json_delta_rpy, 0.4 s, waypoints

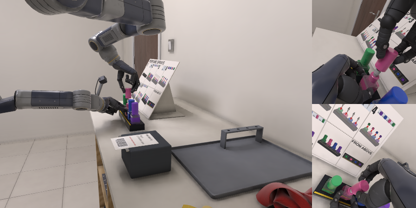R 555 -85 981, 0 0 -100, 61 -79 0, 19, tips 15 30 124, 24 64 126, 6 64 124, -10 43 56, -22 41 51. L 545 -75 890, 62 -61 -49, -72 -69 -6, 14, tips 17 -27 124, 17 -67 125, 6 -45 63, -10 -43 56, -22 -42 51. Base. Camera -263 -584 1149, 89 39 -24, 41 -91 1

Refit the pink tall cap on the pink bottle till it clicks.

{"right": {"position": {"x": 0.1, "y": 0.5, "z": -18.0}, "rotation": {"roll": 0.5, "pitch": -0.4, "yaw": 0.0}, "grip": 0.05, "thumb": {"thumb_x": 1.0, "thumb_y": 14.0, "thumb_z": -4.0}, "index": {"index_x": -1.0, "index_y": -10.0, "index_z": -3.0}, "middle": {"middle_x": 0.0, "middle_y": -4.3, "middle_z": -1.7}, "ring": {"ring_x": -0.4, "ring_y": -0.5, "ring_z": -0.4}, "little": {"little_x": 0.7, "little_y": -0.9, "little_z": 0.7}}, "left": {"position": {"x": 0.1, "y": 0.2, "z": -3.5}, "rotation": {"roll": 0.2, "pitch": 0.2, "yaw": 0.0}, "grip": 0.00, "thumb": {"thumb_x": -0.1, "thumb_y": -29.0, "thumb_z": -11.0}, "index": {"index_x": 2.4, "index_y": 28.3, "index_z": -11.3}, "middle": {"middle_x": 0.0, "middle_y": 0.2, "middle_z": 0.1}, "ring": {"ring_x": -0.1, "ring_y": -0.3, "ring_z": -0.1}, "little": {"little_x": 0.7, "little_y": 0.8, "little_z": 0.4}}, "base": {"forward": 0.2, "left": 0.0, "turn_left": 0.0}}
